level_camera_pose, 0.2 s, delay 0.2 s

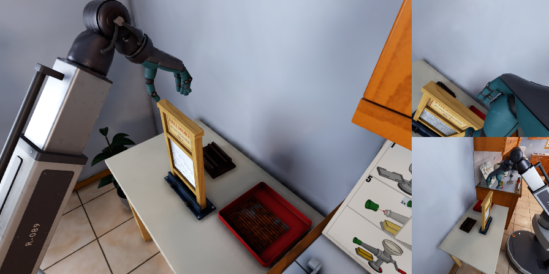R -110 326 572, -1 100 0, 80 1 60, 55, tips 15 13 122, 21 83 122, 4 83 123, -13 84 120, -28 84 106. Base. Camera 798, -2 64 76, 100 4 0
R472581393499600500580501560055t500500500i500500500m500500500r500500500l500500500 B500500500

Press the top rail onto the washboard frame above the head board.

done
